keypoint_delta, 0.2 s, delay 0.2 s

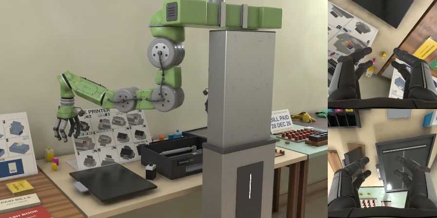R 297 368 1986, 0 100 0, -56 0 83, 59, tips 18 -37 146, 18 37 146, -18 36 146, -18 -37 147. L -430 394 1535, -6 100 7, -48 4 -88, 48, tips 18 32 147, 18 -32 147, -18 -32 147, -18 31 147. Base. Camera 567, 0 17 99, 100 0 0

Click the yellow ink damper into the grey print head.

R500500500503500497498500504t500500500i500500500m500500500r500500500 L477500503515503495479496518t500500500i500499500m500499500r500501500 B500500500
